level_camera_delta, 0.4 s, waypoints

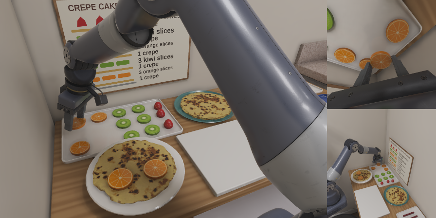R -274 376 530, -33 94 8, -24 0 -97, 53. Base. Camera 437, 0 53 85, 100 1 0

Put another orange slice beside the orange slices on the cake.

R510497493500504501497 B500500500
